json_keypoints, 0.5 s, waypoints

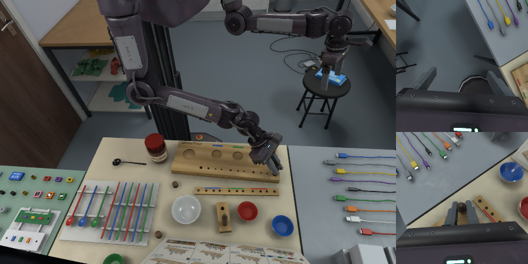R 555 -157 69, 64 -5 -76, -8 -100 0, 17. L 584 222 214, 19 -7 -98, -16 -99 4, 110. Base. Camera 623 -640 831, -41 49 -77, 82 57 -9
{"right": {"points": [478.1, -150.2, 161.1, 556.7, -138.2, 69.4, 553.9, -174.8, 69.5]}, "left": {"points": [561.1, 230.4, 331.1, 574.2, 157.8, 216.3, 594.6, 286.1, 211.1]}, "base": [0.0, 0.0, 0.000]}

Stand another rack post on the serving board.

{"right": {"points": [478.9, -150.2, 160.0, 557.3, -130.7, 67.6, 553.3, -182.3, 67.8]}, "left": {"points": [561.3, 230.3, 331.2, 574.4, 157.8, 216.3, 594.7, 286.0, 211.1]}}
